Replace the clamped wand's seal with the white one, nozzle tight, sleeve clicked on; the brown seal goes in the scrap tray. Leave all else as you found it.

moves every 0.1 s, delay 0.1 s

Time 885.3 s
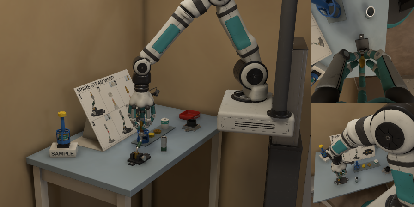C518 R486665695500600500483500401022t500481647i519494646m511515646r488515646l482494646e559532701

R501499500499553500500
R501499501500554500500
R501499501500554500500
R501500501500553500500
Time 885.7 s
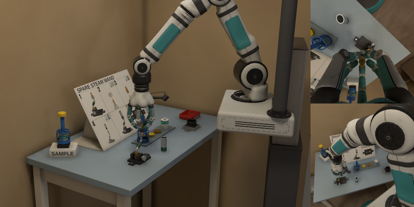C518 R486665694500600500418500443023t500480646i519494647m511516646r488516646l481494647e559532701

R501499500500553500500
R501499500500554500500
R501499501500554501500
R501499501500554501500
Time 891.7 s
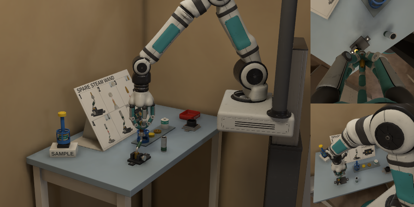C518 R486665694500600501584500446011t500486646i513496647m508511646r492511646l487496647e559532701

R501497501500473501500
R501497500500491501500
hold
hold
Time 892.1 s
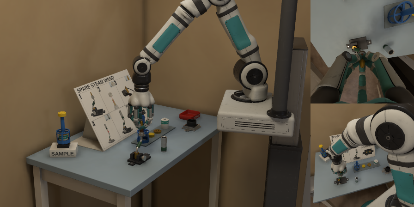C518 R486665694500600500599500488011t500486646i513495647m508511646r492511646l487496647e560531701

R501498501t500510494i485505491m492487491r508489492l516503491
R501499501t500502499i496501498m498497498r502497498l504501498
Rt500499500i501500500m500501500r500501500l499500500
R501499501500504500500
R501499500500522500500t500499500i501500500m501500500r500500499
R502500500500542500500m501500499r500500499l500499499
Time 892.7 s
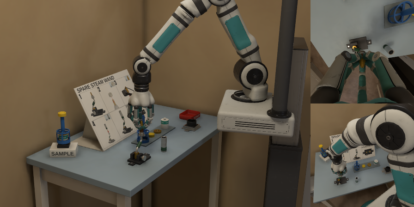C518 R486665694500600500599500485015t500484647i515495647m509513647r491513646l485495647e560531701

R502500501500552500500t500496499i503499499m502502499r498502499l497498499
R502499501500553500500t500496499i503499499m502503499r497503500
R501499501500554500500m501503500r498502500l497499500
R501499501500554500500t500499500l497499500
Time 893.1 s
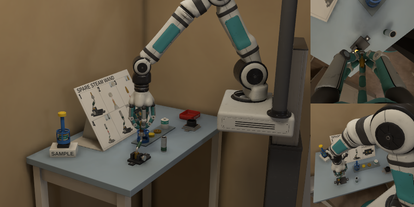C518 R486665694500600500567500426020t500481646i517494646m511514646r490514645l483494646e560531701

R501499501500554500500t500500501r499501501
R501499500500553500500i501500500l499500500
R501499500500553500500
R501499501500554501500
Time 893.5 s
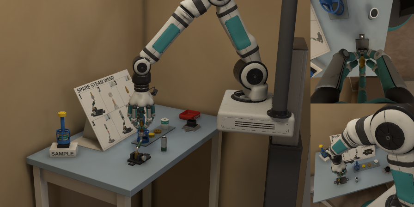C518 R486665694500600500494500400023t500480647i519493646m511516646r489516646l481493646e559532701

R501499501500554501500
R502499501499553500500
R501499501499553500500
R501499501500554500500
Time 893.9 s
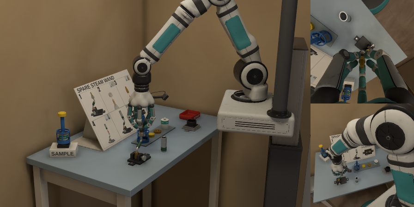C518 R486665694500600500431500427023t500480647i519494646m511516646r489516646l481494646e560531701

R501499500500554500500
R501499500500554500500
R501499501500554500500
R501499501500553500500
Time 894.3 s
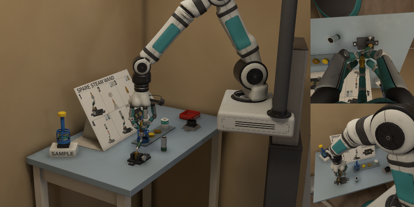C518 R486665694500600500400500509023t500480647i519494646m511516646r489516646l481494646e559532701

R501499501500553500500
R502499501500554501500
R502499501500554501500
R501499501500553500500
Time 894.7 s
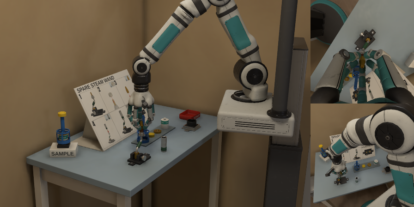C518 R486665694500600500436500577023t500480647i519494646m511516646r489516646l481494646e559532701

R501499501500553500500
R501499500500554500500
R501499500500554501500
R501499501500554501500
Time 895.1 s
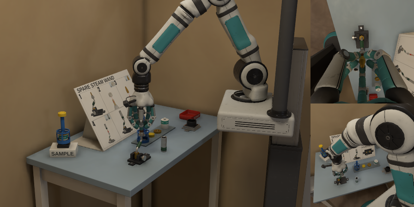C518 R486665695500600500500500600023t500480647i519494646m511516646r489516646l481494646e559532701

R501499501500553500500
R501499501499553500500
R501499501500553500500
R502499501500540500500
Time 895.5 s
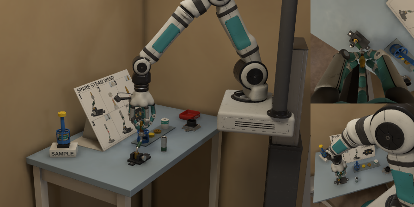C518 R486665694500600500578500562023t500480647i519494646m511516646r489516646l481494646e559532701

R502499500500519501500
hold
R501499500500500500500
hold
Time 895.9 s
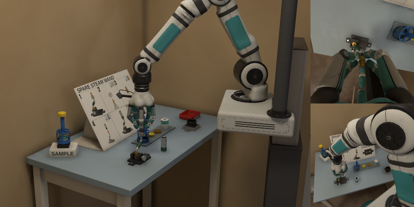C518 R487665694499600500595501530023t500480647i519494646m511516646r489516646l481494646e560531701

hold
R501499501t500504500i497501500m498497500r502497500l503501500
Rt500505500i496502500r502496500l504502500
Rt500505500i496502500m497496500r503496500l504502500
